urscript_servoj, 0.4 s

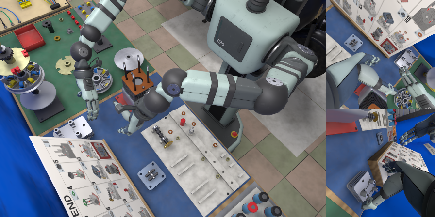R joints 118 25 24 70 -11 -32 -106, 668 -184 121, 49 -3 -87, 6 100 0, 81, tips 13 -19 99, 18 97 100, 3 98 101, -10 98 98. L joints 114 13 75 69 58 -18 65, 620 -29 213, 22 -85 -47, -27 -52 81, 81, tips 13 10 103, 18 -89 104, 3 -90 105, -10 -91 102. Torso joints 717. Base. Camera 744 301 880, -34 -35 -88, -76 65 4
servoj([2.0647, 0.4445, 0.4254, 1.2148, -0.1845, -0.5532, -1.8480]) # right
rq_move(0) # right
set_thumb([0.013, -0.019, 0.099]) # right
set_index([0.018, 0.097, 0.100]) # right
set_middle([0.003, 0.098, 0.101]) # right
set_ring([-0.010, 0.098, 0.098]) # right
servoj([1.9836, 0.2215, 1.3170, 1.2096, 1.0166, -0.3140, 1.1281]) # left
rq_move(0) # left
set_thumb([0.013, 0.010, 0.103]) # left
set_index([0.018, -0.089, 0.104]) # left
set_middle([0.003, -0.090, 0.105]) # left
set_ring([-0.010, -0.091, 0.102]) # left
set_torso([0.717])
set_base([0.000, 0.000, 0.0000])

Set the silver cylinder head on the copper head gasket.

servoj([1.7896, 0.3226, 0.5119, 0.7941, -0.2275, -0.6817, -1.8132]) # right
set_thumb([0.013, -0.019, 0.098]) # right
set_index([0.018, 0.097, 0.099]) # right
servoj([1.9854, 0.2250, 1.3197, 1.2184, 1.0178, -0.3107, 1.1316]) # left
set_ring([-0.010, -0.090, 0.102]) # left
set_base([0.000, 0.000, -0.0002])
